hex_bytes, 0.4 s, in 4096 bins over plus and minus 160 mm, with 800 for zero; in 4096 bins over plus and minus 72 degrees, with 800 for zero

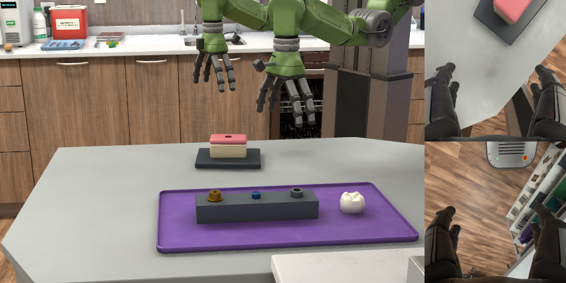R -1 341 1611, 0 100 0, 52 0 -86, 126, tips 18 -74 147, 18 74 147, -18 74 147, -18 -74 147. L 167 342 1261, 0 100 0, -52 0 86, 126, tips 18 74 147, 18 -74 147, -18 -74 147, -18 74 147. Base. Camera 449, 0 31 95, 100 1 0

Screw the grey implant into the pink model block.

7FD7FB80280080080000080080080080080080080080080080080080080380480080080080000080080080080080080080080080080080080085C8FA78E
